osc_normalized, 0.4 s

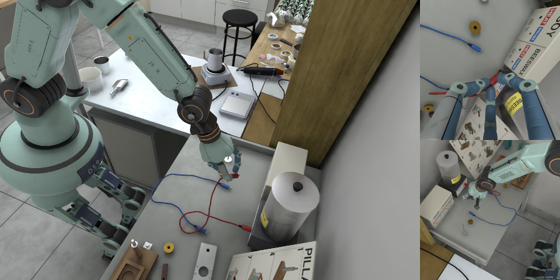R 534 -12 129, 41 -3 -91, 90 -18 41, 13, tips 0 -9 146, 20 11 147, -9 7 144. Base. Camera 563 -449 745, -14 66 -74, 97 24 4

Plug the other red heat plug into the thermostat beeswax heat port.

[0.133, 0.159, -0.118, 0.320, -0.219, -0.451, 1.00, 0.000, 0.000, 0.000, 0.000, 0.000, 0.000, 0.000, 0.000, 0.000, 0.000, 0.000, 0.000]
